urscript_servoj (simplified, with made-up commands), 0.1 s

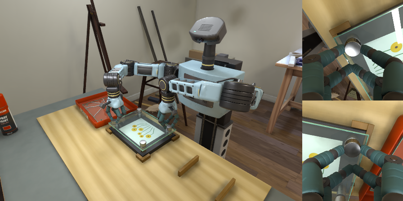R joints 96 54 -86 101 -85 98 -55, 479 -242 81, -1 -1 -100, 22 -98 0, 20, tips 18 -18 130, 19 18 131, -19 5 126, -19 -5 126. L joints 114 15 -98 114 -69 80 71, 321 -22 82, -1 0 -100, 91 -42 -1, 20, tips 19 18 130, 19 -18 131, -19 -5 126, -19 4 126. Torso joints 724. Base. Camera 871 495 613, -58 -67 -47, -75 66 -2
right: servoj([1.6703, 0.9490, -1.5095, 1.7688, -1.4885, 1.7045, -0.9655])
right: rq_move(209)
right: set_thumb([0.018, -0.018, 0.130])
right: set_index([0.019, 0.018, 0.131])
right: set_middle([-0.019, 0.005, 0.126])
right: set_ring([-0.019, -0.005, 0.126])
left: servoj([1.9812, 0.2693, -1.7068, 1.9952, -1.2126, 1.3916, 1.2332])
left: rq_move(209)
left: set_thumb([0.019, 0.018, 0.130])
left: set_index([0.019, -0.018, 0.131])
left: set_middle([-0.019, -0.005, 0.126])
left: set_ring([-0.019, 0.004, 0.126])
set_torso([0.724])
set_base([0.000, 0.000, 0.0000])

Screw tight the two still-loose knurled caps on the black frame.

right: servoj([1.6708, 0.9472, -1.5076, 1.7701, -1.4873, 1.7030, -0.8738])
right: rq_move(242)
right: set_thumb([0.019, 0.015, 0.112])
right: set_index([0.019, -0.028, 0.097])
right: set_middle([-0.019, -0.025, 0.101])
right: set_ring([-0.019, 0.025, 0.101])
left: servoj([1.9755, 0.2761, -1.6979, 2.0105, -1.2281, 1.3937, 1.1583])
left: rq_move(242)
left: set_thumb([0.019, -0.013, 0.111])
left: set_index([0.019, 0.027, 0.097])
left: set_middle([-0.019, 0.025, 0.101])
left: set_ring([-0.019, -0.026, 0.101])
set_base([0.000, 0.000, 0.0001])
